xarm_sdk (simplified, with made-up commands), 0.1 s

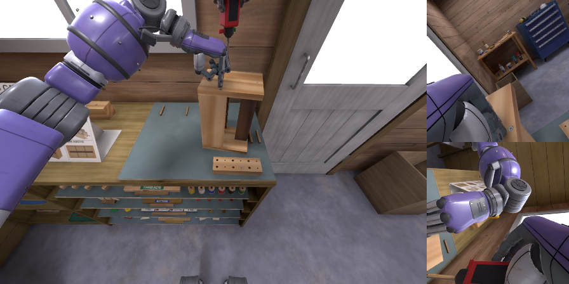R 650 -37 460, 65 17 -74, -24 97 2, 36, tips 8 18 124, 21 68 124, 4 70 124, -12 73 121. L 558 -10 303, 1 -28 -96, 0 96 -28, 0, tips 21 -44 80, 17 -48 125, 6 -43 75, -10 -41 66. Base. Head 1 49. Camera 158 2 501, 66 1 -75, 1 -100 0
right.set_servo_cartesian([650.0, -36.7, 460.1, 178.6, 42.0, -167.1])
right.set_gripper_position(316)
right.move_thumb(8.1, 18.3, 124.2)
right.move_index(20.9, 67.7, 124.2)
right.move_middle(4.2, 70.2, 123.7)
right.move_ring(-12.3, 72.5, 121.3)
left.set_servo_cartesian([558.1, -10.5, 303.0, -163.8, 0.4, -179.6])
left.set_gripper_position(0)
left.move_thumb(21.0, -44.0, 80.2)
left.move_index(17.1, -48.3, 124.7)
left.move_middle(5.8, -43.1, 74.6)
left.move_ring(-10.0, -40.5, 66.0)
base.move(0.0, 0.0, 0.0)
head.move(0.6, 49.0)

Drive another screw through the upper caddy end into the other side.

right.set_servo_cartesian([653.3, -38.9, 454.3, 178.8, 41.5, -167.1])
right.set_gripper_position(188)
right.move_thumb(13.5, 56.5, 112.3)
right.move_index(20.7, 49.1, 118.1)
right.move_middle(4.6, 56.5, 118.5)
right.move_ring(-12.2, 67.1, 120.5)
left.set_servo_cartesian([559.1, -13.6, 287.6, -164.8, 0.1, -179.8])
left.move_thumb(21.8, -43.5, 79.9)
left.move_index(15.3, -58.6, 127.3)
left.move_middle(5.7, -43.1, 74.5)
left.move_ring(-10.0, -40.5, 65.9)
